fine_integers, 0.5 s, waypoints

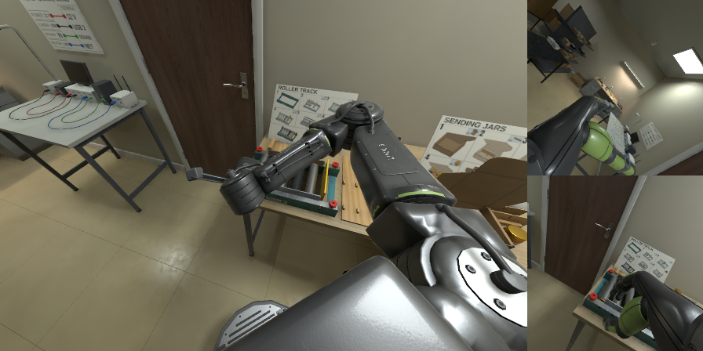R 443 -127 218, 36 4 -93, 75 -61 26, 38, tips 15 20 124, 24 74 125, 7 73 125, -10 40 66, -22 39 60. L 382 342 621, 99 -15 3, -14 -99 -2, 96, tips 15 12 123, 21 -106 124, 4 -106 125, -13 -107 122, -28 -104 102. Base. Head -26 47. Camera 94 -33 625, 61 -30 -73, -43 -90 0
44341,-12742,21845,26561,13271,5213,3807,1547,2040,12445,2363,7358,12504,661,7336,12540,-975,4012,6602,-2150,3888,5970,38215,34245,62129,21215,-1756,21851,9600,1503,1205,12306,2110,-10576,12420,398,-10631,12527,-1254,-10685,12157,-2815,-10443,10218,0,0,0,-4488,8194

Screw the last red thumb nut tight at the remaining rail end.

done
